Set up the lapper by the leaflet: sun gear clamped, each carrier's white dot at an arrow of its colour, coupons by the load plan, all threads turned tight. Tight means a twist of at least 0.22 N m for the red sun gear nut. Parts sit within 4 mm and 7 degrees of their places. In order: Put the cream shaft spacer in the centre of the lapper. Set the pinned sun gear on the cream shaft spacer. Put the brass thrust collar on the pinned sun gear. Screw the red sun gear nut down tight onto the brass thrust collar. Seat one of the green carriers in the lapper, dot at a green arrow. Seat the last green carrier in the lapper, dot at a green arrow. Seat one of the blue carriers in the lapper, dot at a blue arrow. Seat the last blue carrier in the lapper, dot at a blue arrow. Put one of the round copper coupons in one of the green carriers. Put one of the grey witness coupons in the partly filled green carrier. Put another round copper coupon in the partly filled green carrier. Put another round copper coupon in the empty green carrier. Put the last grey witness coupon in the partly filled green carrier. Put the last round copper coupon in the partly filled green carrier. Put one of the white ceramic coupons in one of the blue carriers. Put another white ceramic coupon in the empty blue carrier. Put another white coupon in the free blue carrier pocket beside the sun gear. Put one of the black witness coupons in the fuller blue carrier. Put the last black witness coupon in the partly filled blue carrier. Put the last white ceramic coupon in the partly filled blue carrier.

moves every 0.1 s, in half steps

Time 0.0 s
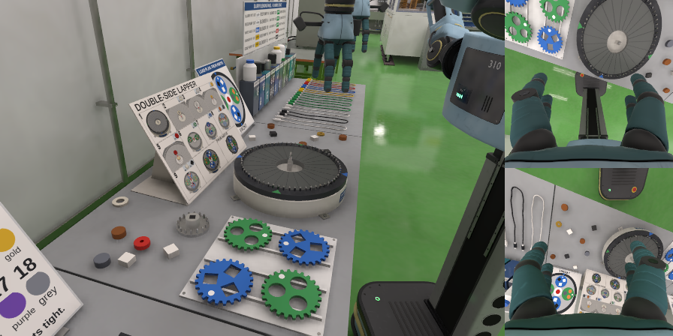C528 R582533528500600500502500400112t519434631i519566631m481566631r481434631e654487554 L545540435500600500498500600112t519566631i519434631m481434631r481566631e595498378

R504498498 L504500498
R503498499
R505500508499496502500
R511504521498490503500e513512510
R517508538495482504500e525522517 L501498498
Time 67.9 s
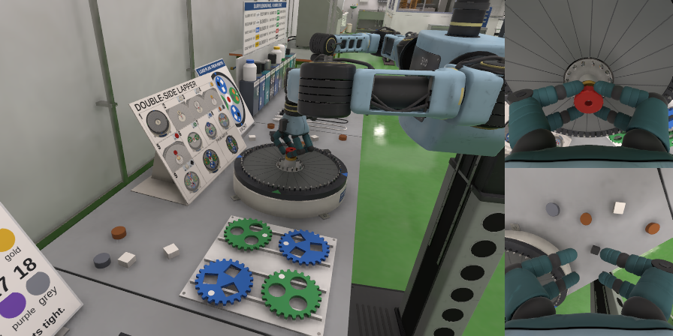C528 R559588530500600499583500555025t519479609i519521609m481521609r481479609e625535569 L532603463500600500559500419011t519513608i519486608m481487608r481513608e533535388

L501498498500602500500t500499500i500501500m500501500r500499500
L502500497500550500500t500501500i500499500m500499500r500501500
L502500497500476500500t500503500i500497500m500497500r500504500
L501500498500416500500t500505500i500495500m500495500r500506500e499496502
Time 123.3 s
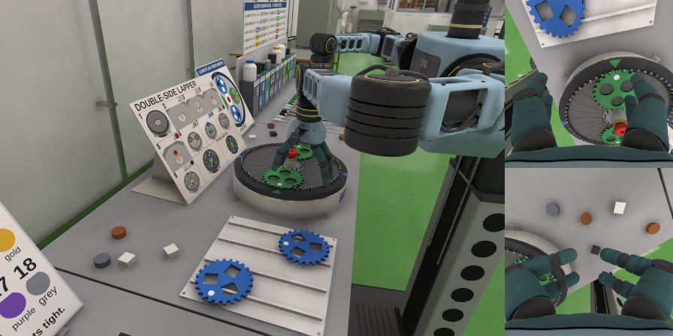C528 R559588530500600499583500555025t519479609i519521609m481521609r481479609e626536569 L534594423499600501410499543112t518566631i519434631m481434631r481565631e543532348

L500522437498404499500e534504448
L500522437498402499500
L500522437500404500500
L500524437500404500500
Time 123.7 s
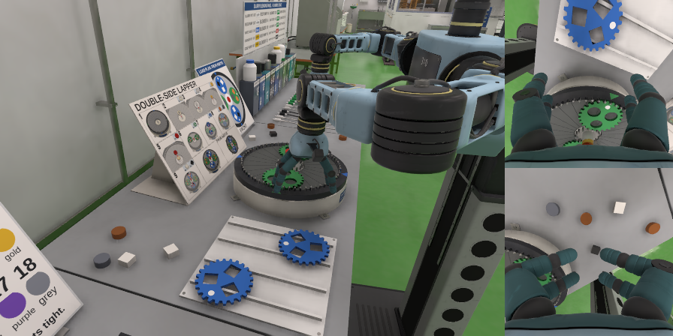C528 R559588530500600499583500555025t519479609i519521609m481521609r481479609e626535569 L533597413499600501401500489112t518566631i519434631m481434631r481565631e549533340

L499524439500404500500
L498524438500402500500
L499524439501402498500
L500526437500404500500
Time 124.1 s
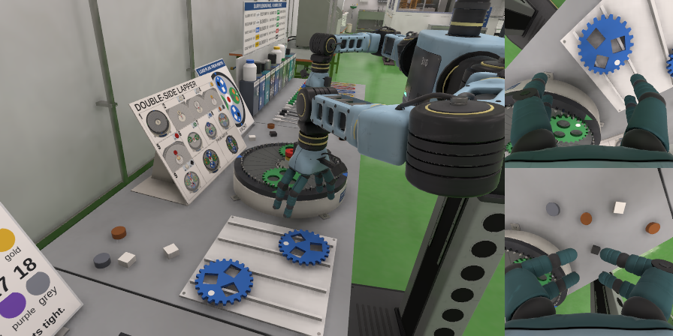C528 R559588530500600499583500555025t519479609i519521609m481521609r481479609e626535569 L533601403500600501421500438112t518566631i519434631m481434631r481565631e557535332

L500528437498404499500
L499528439498404499500
L498532441500406500500
L498536445500414500500
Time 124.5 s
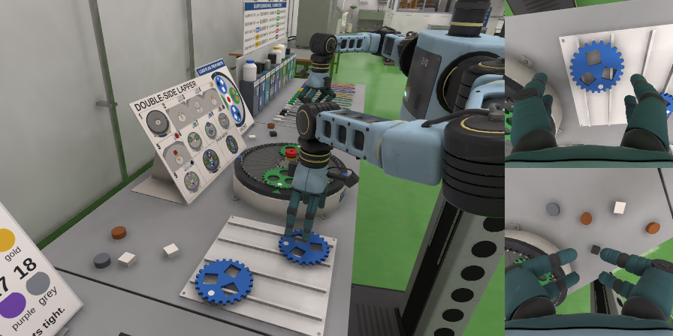C528 R559588530500600499583500555025t519479609i519521609m481521609r481479609e626535569 L533607393500600500465500406112t518566631i519434631m481434631r481565631e565537326

L500542461500438500500
L502544478500464500500
L502534489
hold
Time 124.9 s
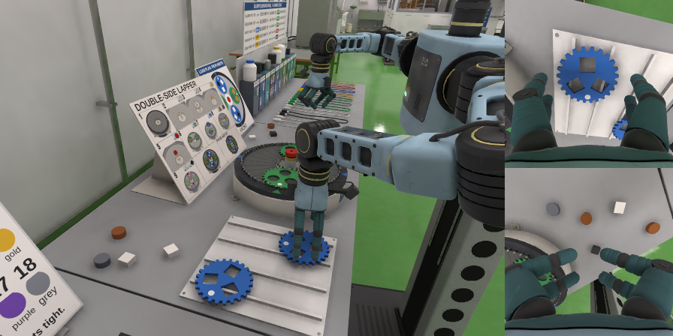C528 R559588530500600499583500555025t519479609i519521609m481521609r481479609e626535569 L533613389500600500485500401112t518566631i519434631m481434631r481565631e568539324

hold
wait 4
L502500501
L502500504
hold
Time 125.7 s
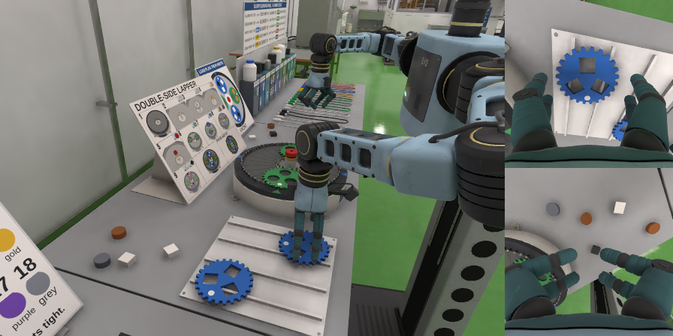C528 R559588530500600499583500555025t519479609i519521609m481521609r481479609e626535569 L533614389500600500485500401112t518566631i519434631m481434631r481565631e568539324

L502498501
hold
hold
L503518499
L503534502e487500506
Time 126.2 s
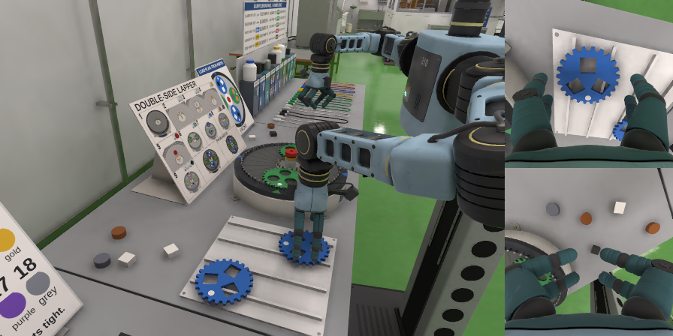C528 R559588530500600499583500555025t519479609i519521609m481521609r481479609e626535569 L533614390500600501485500401112t518566631i519434631m481434631r481565631e568539324

L503542502e486504508
L502536501
L503528499
L503520499t500494501i500505500m500505500r500496500
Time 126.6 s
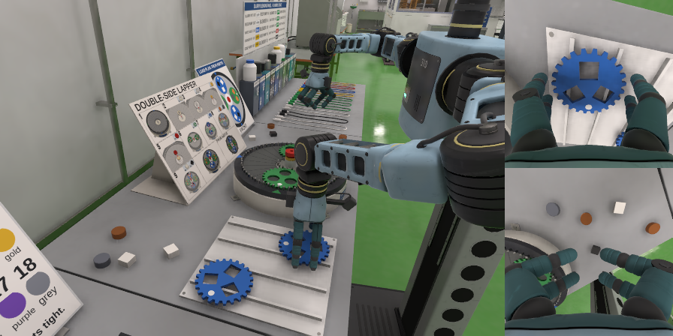C528 R559588530500600499583500555025t519479609i519521609m481521609r481479609e626535569 L533620390500600500485500401112t518566631i519434631m481434631r481565631e566540325

hold
Lt500495500r500496500
Lt500496500i500504500m500504500r500496500
L501500498t500501500i500504500m500504500r500496500
Li500499500m500499500r500496500
Lt500494501i500507502m500507502r500494502
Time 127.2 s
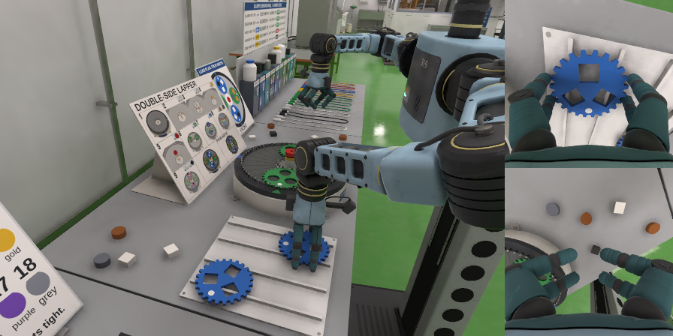C528 R559588530500600499583500555025t519479609i519521609m481521609r481479609e625535569 L533622390500600500485500401107t518561631i519439631m481439631r481560631e566540326

Lt500487502i500516503m500516503r500485503
L502496501t500483502i500524503m500524503r500477503
L502478501500502500500i500524503r500478503
L504456505500508500500m500522503
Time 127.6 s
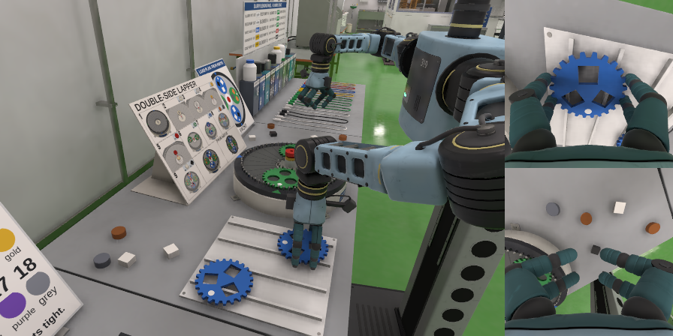C528 R559588530500600499583500555025t519479609i519521609m481521609r481479609e625535569 L533620390500600501485501401100t519557631i519441632m481442632r481556632e566540326

L510438518500534500500
L517432534500562500500
L521436547500584500500
L522444553498592499500
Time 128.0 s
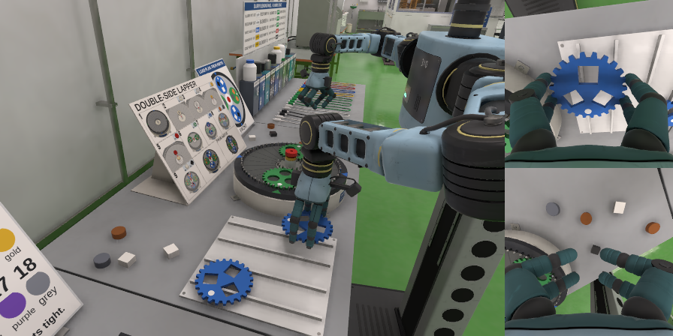C528 R559588530500600499583500555025t519479609i519521609m481521609r481479609e625535569 L535611394500600501459501409100t519557631i519441632m481442632r481556632e565538326

L523450556499596502500
L524454557500596500500e455480532
L526456558500598500500
L526460558500598500500
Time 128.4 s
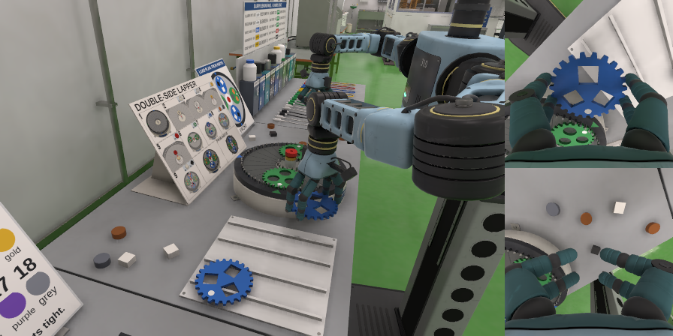C528 R559588530500600499583500555025t519479609i519521609m481521609r481479609e625535569 L539602405500600500414500450100t519557631i519441632m481442632r481556632e558535331

L528466559500596500500
L528470561500596500500
L527476563500596500500
L528480566500598500500
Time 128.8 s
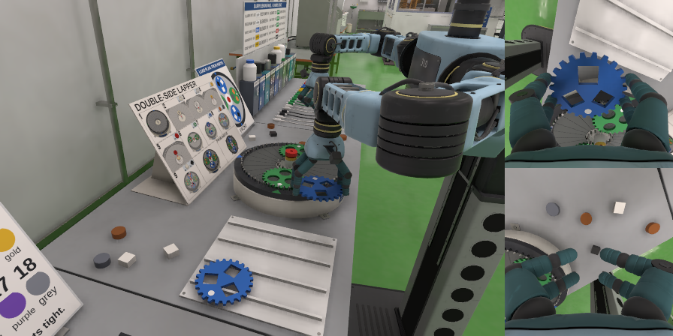C528 R559588530500600499583500555025t519479609i519521609m481521609r481479609e625535569 L542598414500600500400500496100t519557631i519441632m481442632r481556632e550533338

L529486569500598500500e450486563
L529488569500596500500
L529492569500596500500
L528494570503596499500
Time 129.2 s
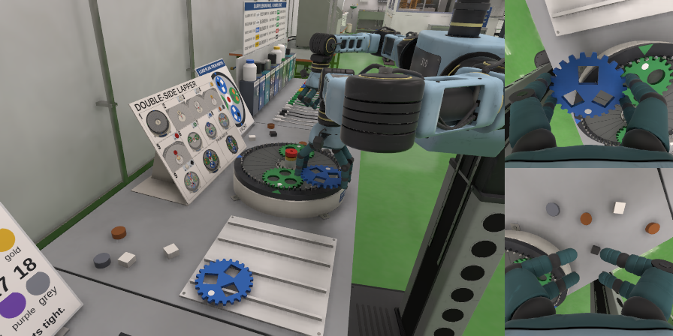C528 R559588530500600499583500555025t519479609i519521609m481521609r481479609e625535569 L547596427500600499416500555100t519557631i519441632m481442632r481556632e542532350

L528494570503596499500
L528496570503596499500i501524503r501482502
L528496570502598501500
L528498570502598501500e477494582
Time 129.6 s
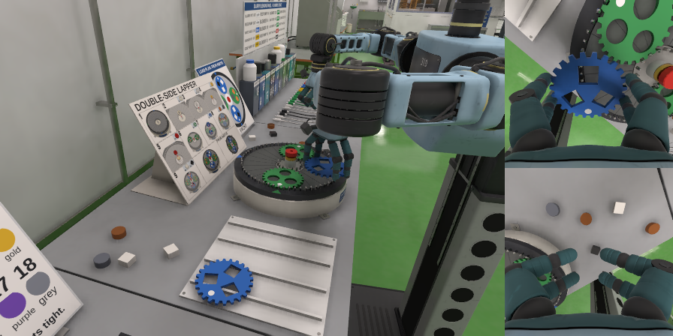C528 R559588530500600499583500555025t519479609i519521609m481521609r481479609e626535569 L551595438500600500458500591100t519557631i519441632m481442632r481556632e537532362

L525500571502596501500
L522502572500596500500
L511510574500592500500
L503518569502586501500
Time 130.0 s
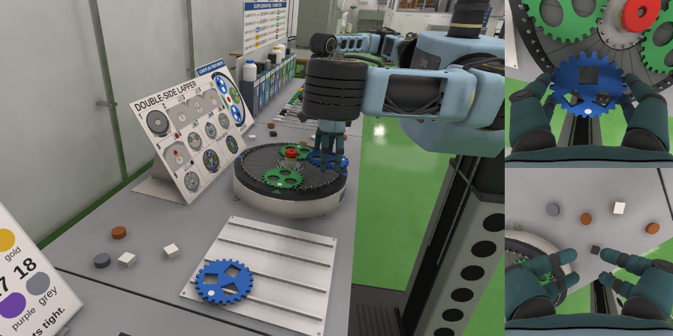C528 R559588530500600499583500555025t519479609i519521609m481521609r481479609e626535569 L554596449500600499504501600100t519557631i519441632m481442632r481556632e534531377

L498532550503560499500
L498540527502534501500
L498532508
L500518500502504501500
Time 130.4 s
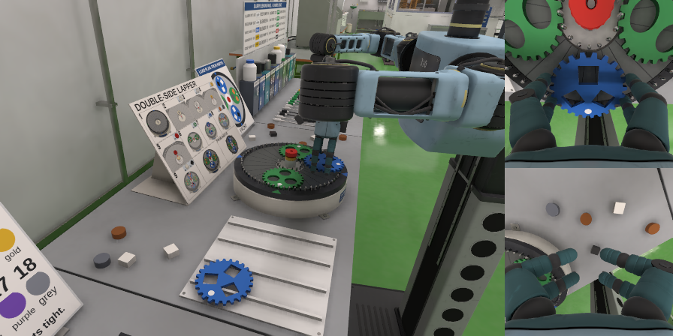C528 R559588530500600499583500555025t519479609i519521609m481521609r481479609e625535569 L553602456500600499531501595100t519557631i519441632m481442632r481556632e533534383

hold
hold
hold
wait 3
L500498496
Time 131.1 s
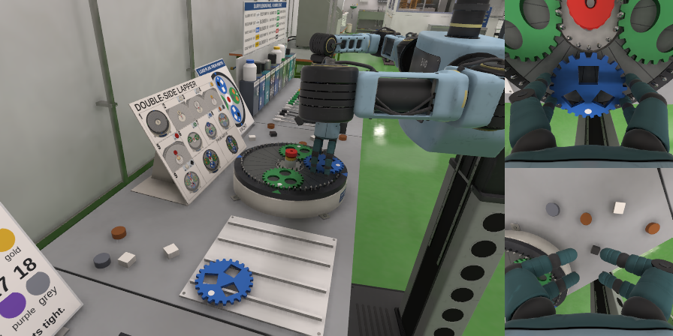C528 R559588530500600499583500555025t519479609i519521609m481521609r481479609e626535569 L553602456500600500531500595100t519557631i519441632m481442632r481556632e533535383

hold
Lt499486502i501524503m501520502r501483502
Li501524503m501520502r501483502
L501500498i501524503m501520503r501483502
hold
Li501524503m501520503r501483502
L500498500i501524503m501520502r501483502
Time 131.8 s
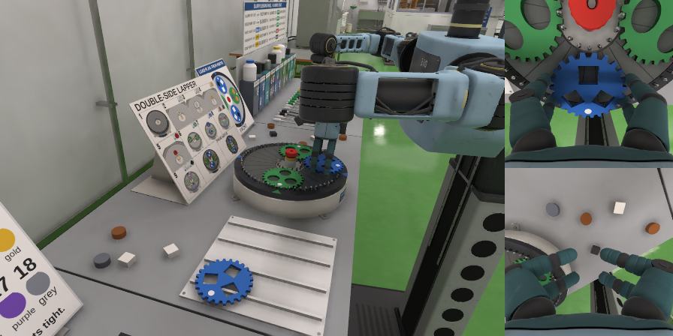C528 R559588530500600499583500555025t519479609i519521609m481521609r481479609e626535569 L553602456500600500531500595100t519557631i519441632m481442632r481556632e533535383

L497498501500498500500i501524503m501520502r501483502
L495500501i501524503m501520502r501483502
L495504501i501524503m501520502r501483502
L497508501i501524503m501520503r501483502
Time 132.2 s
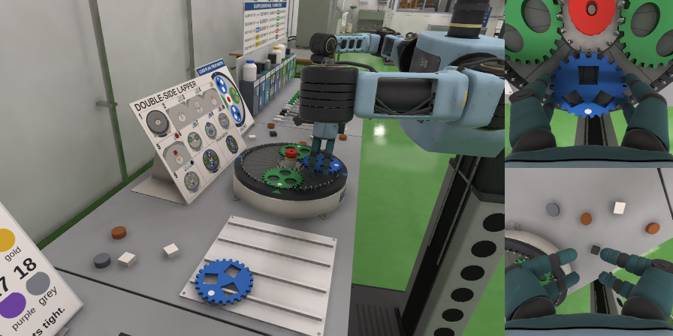C528 R559588530500600499583500555025t519479609i519521609m481521609r481479609e626535569 L552603456500600500530500595100t519557631i519441632m481442632r481556632e533535383

L500510500i501524503m501520503r501483502
L501512498t499485502i501524503m501520503r501483502
L502514497i501524503m501520502r501483502
L502514497i501524503m501520502r501483502
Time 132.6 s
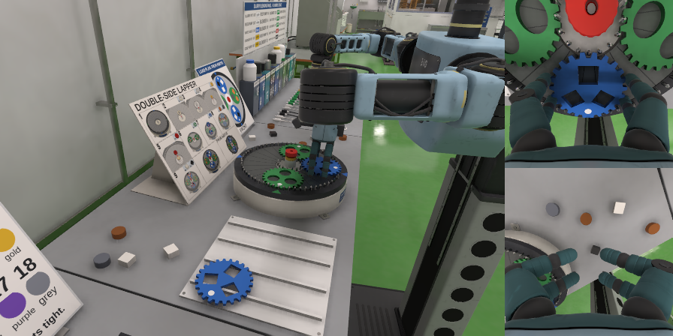C528 R559588530500600499583500555025t519479609i519521609m481521609r481479609e626535569 L552605456500600500530500595100t519557631i519441632m481442632r481556632e533536384

L502512497i501524503m501520502r501483502
L501508498i501524503m501520502r501483502
Li502524503m502520503r502483502
Li502524503m502520503r502483502
Li502524503m502520503r502483502
Li502524503m502520503r502483502
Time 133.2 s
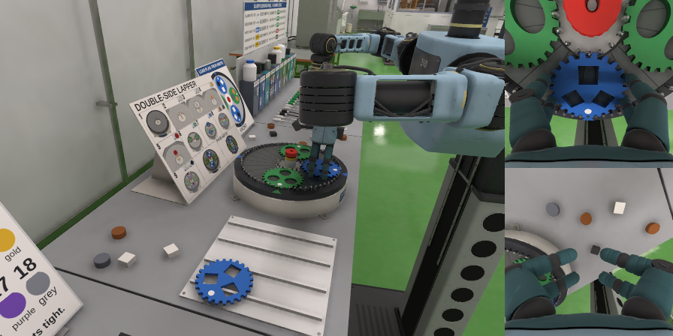C528 R559588530500600499583500555025t519479609i519521609m481521609r481479609e626535569 L552606456500600500530500595100t519557631i519441632m481442632r481556632e533537384

Li502524503m502520502r502484502
Lt499493502i501512503m501510502r501492502
Lt501500500i500500501m500501500r500499500
Lt500502500i500498500m500498500r500502500
Lt500504500i500496500m500496500r500504500
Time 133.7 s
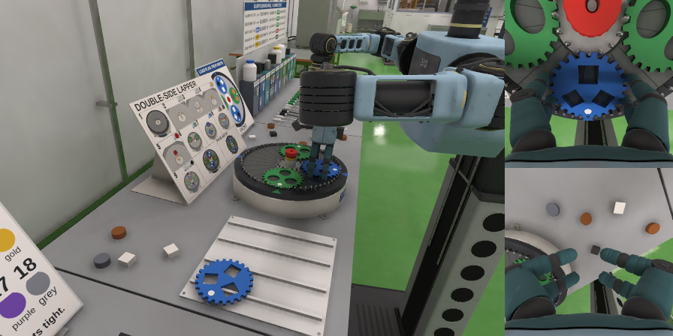C528 R559588530500600499583500555025t519479609i519521609m481521609r481479609e626535569 L552606456500600500530500595105t519559631i519438631m481440631r481558632e533537384

Li500497500
Lm500498501
Lt500501500
Lr500501500
L500488496
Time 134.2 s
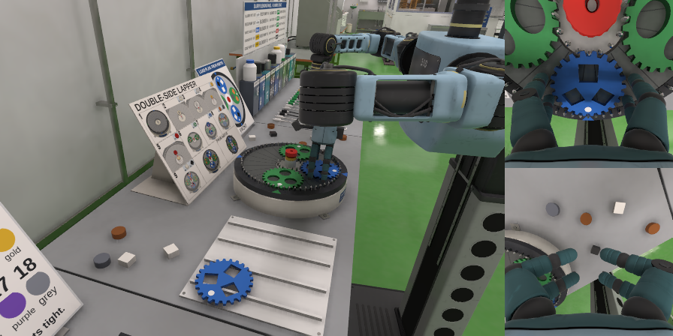C528 R559588530500600499583500555025t519479609i519521609m481521609r481479609e626535569 L552606456500600500530500595111t519563631i519435631m481437632r481562632e533537384

L499466495i500501500r500501501
L488446474502494501500t500501500r500501500
L475436441500488500500m500500499
L460440408500478500500t500503500i500498500m500498499r500503499
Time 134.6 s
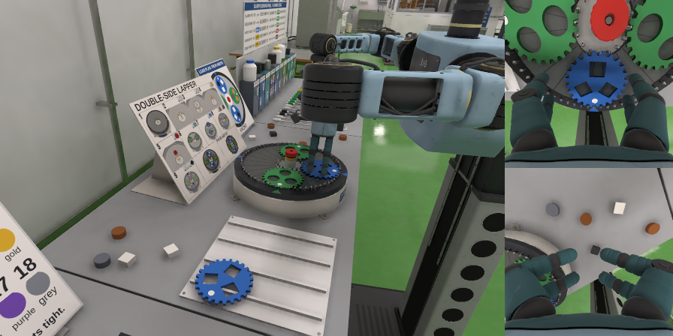C528 R559588531500600499583501555025t519479609i519521609m481521609r481479609e626535569 L549598451500600500526500596111t519564631i519436632m481437632r481563632e533533379

L448454385500470500500m500497499
L438470374500462500500r500503499
L431484374498456499500
L424494377498452499500e553494385
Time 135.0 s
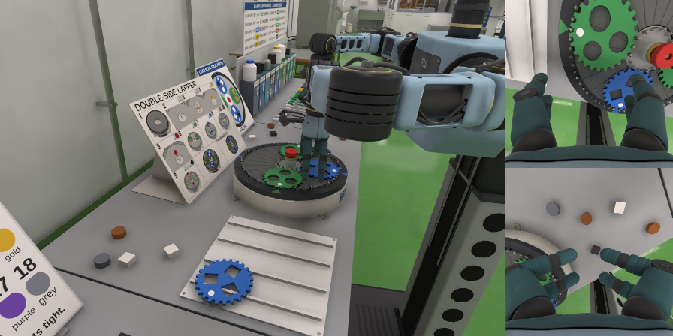C528 R559588530500600499583500555025t519479609i519521609m481521609r481479609e626535569 L539593432500600501505499600112t519566631i519434631m481434631r481566631e539531358

L422502381498450499500
L420508384498450499500
L419514386498450499500
L419518386497448501500
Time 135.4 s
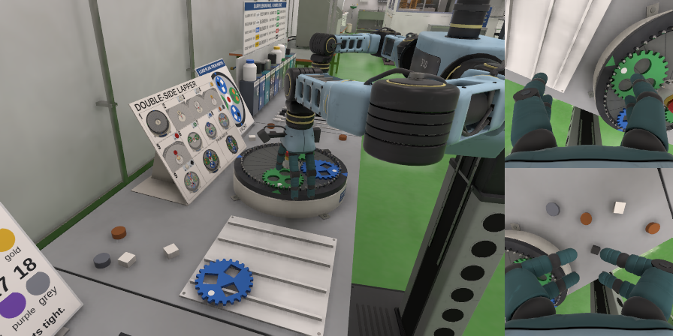C528 R559588530500600499583500555025t519479609i519521609m481521609r481479609e626536569 L526595414500600501478499597112t519566631i519434631m481434631r481566631e548531342

L417520385497448501500
L417522385497448501500
L417526385499450502500
L418528383499450502500
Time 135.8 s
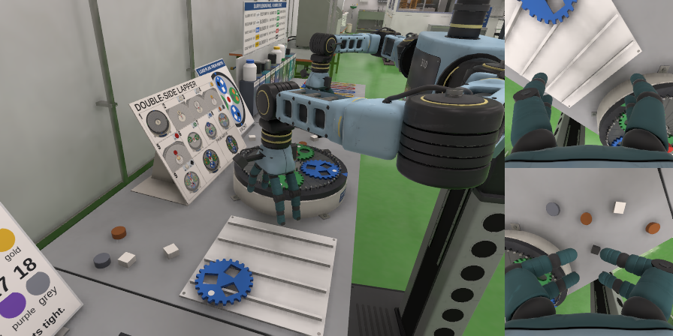C528 R559588530500600499583500555025t519479609i519521609m481521609r481479609e626536569 L512598396500600501451499587112t519566631i519434631m481434631r481566631e555534333

L418530383499448502500
L418532381497448501500e513506487
L418536381497448501500e506504494
L421540387499452502500
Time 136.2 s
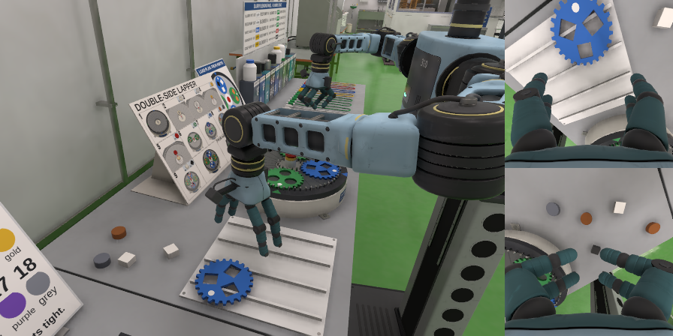C528 R559588530500600499583500555025t519479609i519521609m481521609r481479609e626535569 L499604377501600501428500569112t519566631i519434631m481434631r481566631e559535331

L429544397499456502500
L445546420499466502500
L467550450
L487544476
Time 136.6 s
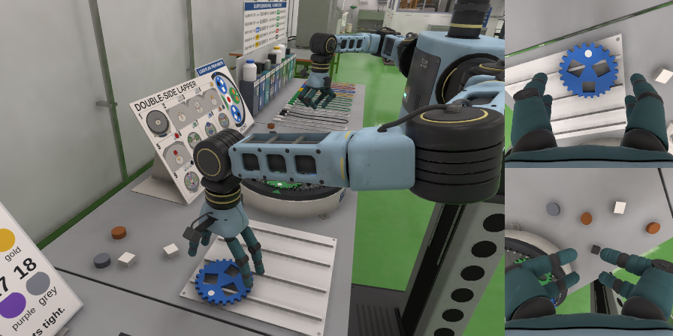C528 R559588530500600499583500555025t519479609i519521609m481521609r481479609e626535569 L490611365501600501417500556112t519566631i519434632m481434631r481566631e557537332

L497528489498496503500
hold
hold
hold
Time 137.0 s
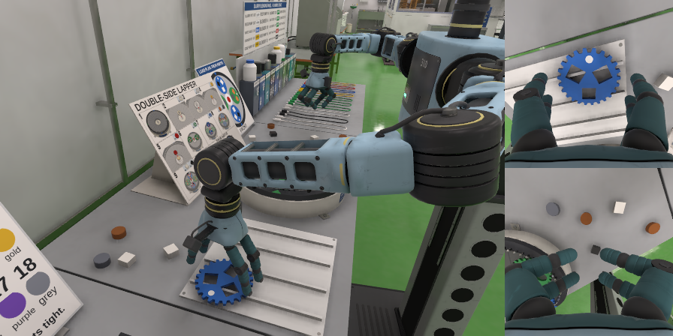C528 R559588530500600499583500555025t519479609i519521609m481521609r481479609e626535569 L490614364500600500416499555112t519566631i519434632m481434631r481566631e557538332

hold
hold
hold
L501498503
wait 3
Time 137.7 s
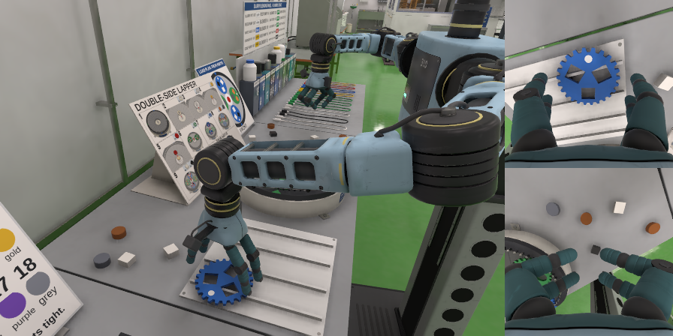C528 R559588530500600499583500555025t519479609i519521609m481521609r481479609e626535569 L490614364500600500416499555112t519566631i519434632m481434631r481566631e557538332

hold
L504516500
L505532503
L505540503
L503538502
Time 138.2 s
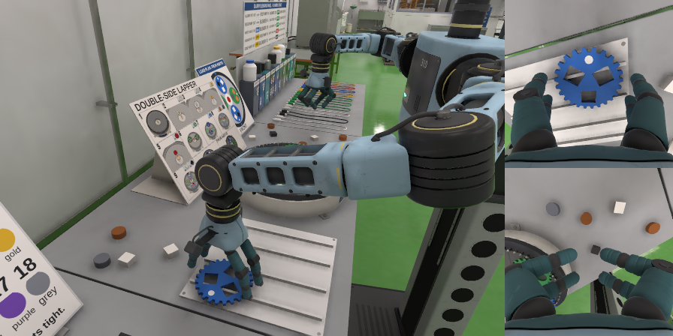C528 R559588530500600499583500555025t519479609i519521609m481521609r481479609e626535569 L490618365500600500416500555112t519566631i519434632m481434631r481566631e556539333

L503528499500500500500
L503520499
hold
hold
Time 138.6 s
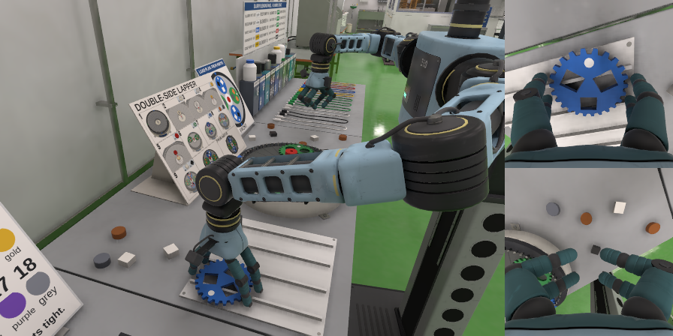C528 R559588530500600499583500555025t519479609i519521609m481521609r481479609e626535569 L490622365500600500416500555112t519566631i519434632m481434631r481566631e556541333

hold
Lt500495500i500505500m500505500r500495500
hold
hold
Lt500496500i500503500m500504500r500496500
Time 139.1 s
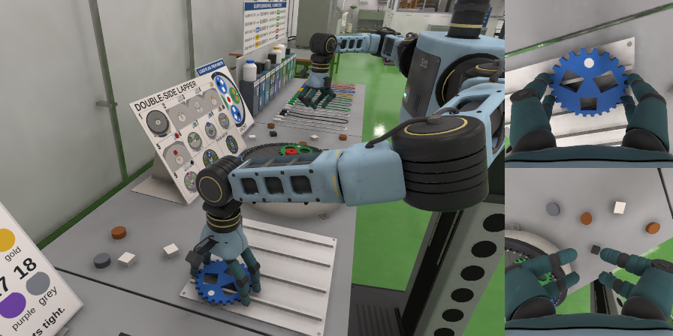C528 R559588530500600499583500555025t519479609i519521609m481521609r481479609e626535569 L490622365500600500416500555105t519560631i519439631m481439631r481561631e556541333

Lt500496500i500504500m500505500r500496500
Lt499500500i500501500m500501500r500499500
Lt500495501i500509502m500509502r500491502
Lt500489503i500517504m500518504r500482504
L502496501t500485503i500523504m500523504r500476504
L502478501
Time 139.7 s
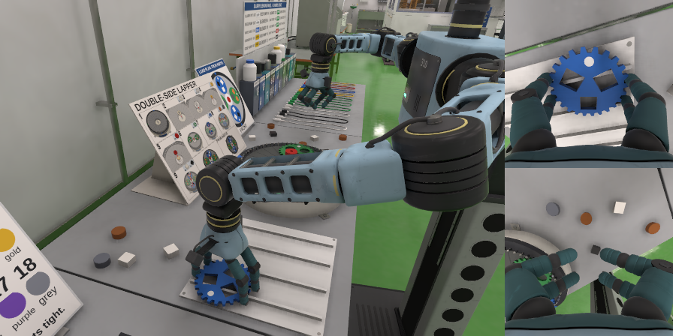C528 R559588530500600499583500555025t519479609i519521609m481521609r481479609e626535569 L490622365500600500416500555099t518557632i519442632m481441632r481558632e556541333

L503458507500502500500m500522503
L508442537500512500500m500522503
L511438574500524500500t500488502
L516442605500536500500e470478526
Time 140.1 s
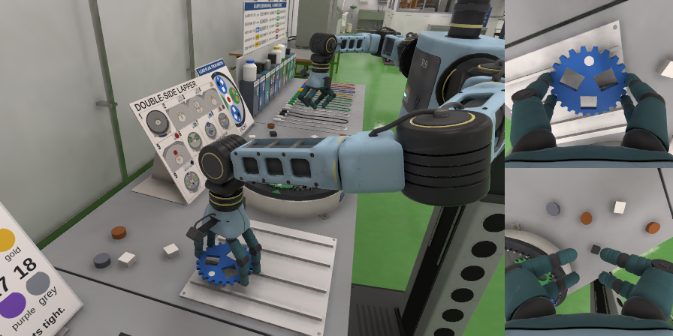C528 R559588530500600500583500555025t519479609i519521609m481521609r481479609e626535569 L491613372500600500421499561098t519557632i519443633m481442632r481558632e556539333

L518448625500542500500
L521452632500544500500
L522456634500544500500
L522458634500544500500
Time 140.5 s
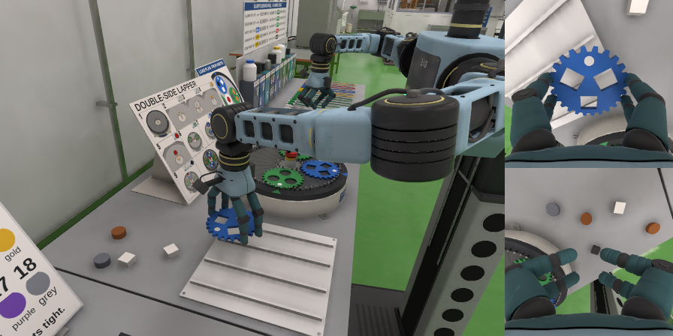C528 R559588530500600499583500555025t519479609i519521609m481521609r481479609e626535569 L494606393500600500438500579098t519557632i519443633m481442632r481558632e549536340

L521460636500546500500
L522462637500546500500
L522464637501546498500
L525466637503546499500e456488588
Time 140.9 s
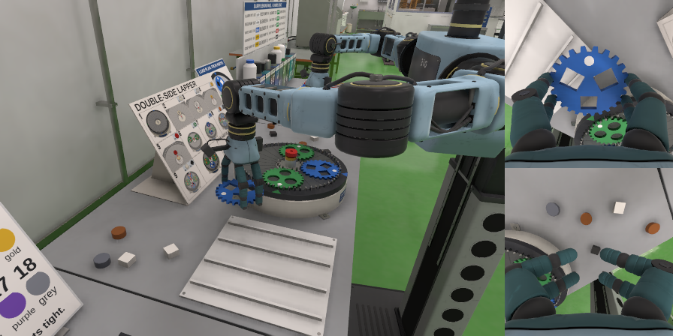C528 R559588530500600500583500555025t519479609i519521609m481521609r481479609e626535569 L497600416500600500461500592098t519557632i519443633m481442632r481558632e541534352

Re497502501 L527470638503546499500e461486596
L527478638502548501500
L530484637502548501500
L530488637502548501500
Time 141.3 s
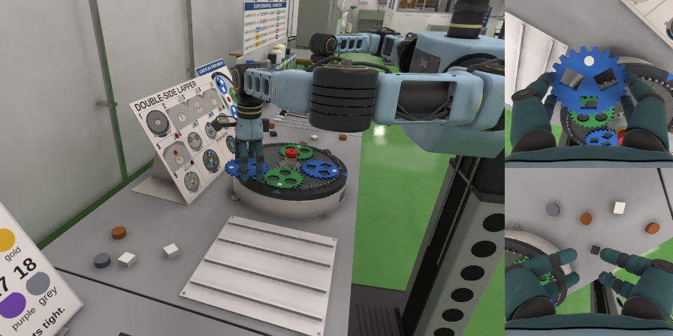C528 R559588530500600500583500555025t519479609i519521609m481521609r481479609e626535569 L501596439500600500487500599098t519557632i519443633m481442632r481558632e535532368

L531494635502548501500
L535498633502550501500
L536502627502550501500
L542508612502548501500
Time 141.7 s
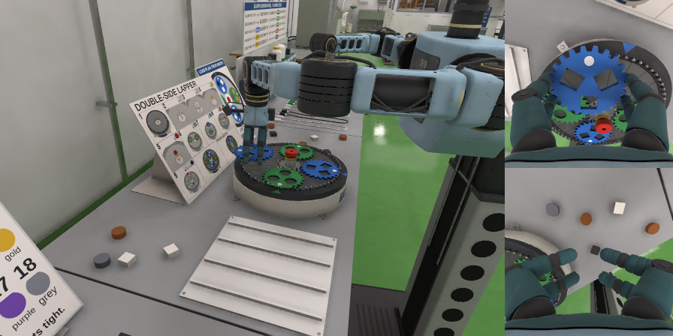C528 R559588530500600499583500555025t519479609i519521609m481521609r481479609e626535569 L506596460500600500515500599098t519557632i519443633m481442632r481558632e533533387

L545518592502542501500
L535530558502530501500
L520538528
L508530510
